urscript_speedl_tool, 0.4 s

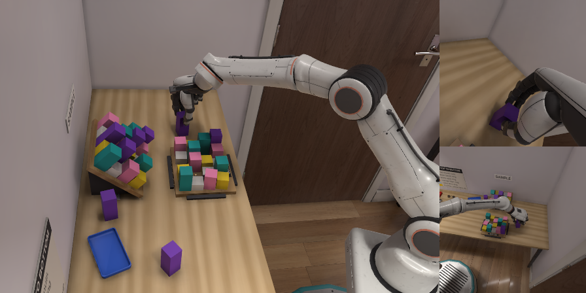R -27 812 1075, -1 100 3, -42 -3 91, 33, tips 21 37 176, 34 91 178, 9 91 178, -14 57 94, -30 56 84. Base. Camera 892, 8 66 75, 99 -12 0

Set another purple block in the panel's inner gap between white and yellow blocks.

speedl(in_tool([0.001, 0.000, -0.069, 0.00, 0.00, 0.00]), a=5)
rq_move(227)
set_thumb([0.007, 0.054, -0.021])
set_index([-0.003, -0.034, -0.011])
set_middle([-0.002, -0.028, -0.011])
set_ring([0.000, 0.000, -0.014])
set_little([0.001, 0.003, -0.012])
set_base([0.000, 0.000, 0.000])
